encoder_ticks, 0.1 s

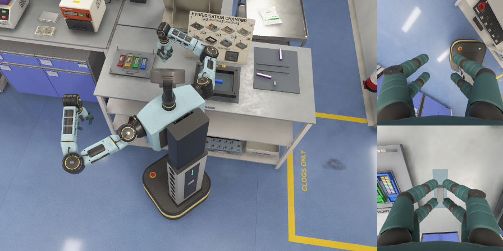R joints 70 49 -58 88 -103 106 -8, 521 -285 104, -1 0 -100, -75 -67 1, 7, tips 19 -11 132, 19 12 132, -19 12 131, -19 -11 131. L joints 117 94 -100 127 -81 105 -56, 338 369 161, 0 0 -100, 0 -100 0, 38, tips 19 27 131, 19 -27 131, -19 -27 131, -19 27 131. Torso joints 664. Base. Camera -643 440 1660, 37 -31 -88, -59 -80 3
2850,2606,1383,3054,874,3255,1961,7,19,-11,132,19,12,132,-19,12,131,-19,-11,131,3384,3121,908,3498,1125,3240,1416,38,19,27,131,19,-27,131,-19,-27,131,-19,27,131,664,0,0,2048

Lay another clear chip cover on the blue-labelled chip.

2904,2468,1336,2923,842,3240,1950,0,19,-5,129,19,2,128,-19,4,128,-19,-2,128,3384,3121,908,3497,1126,3240,1416,37,19,27,131,19,-27,131,-19,-27,131,-19,28,131,663,0,0,2048
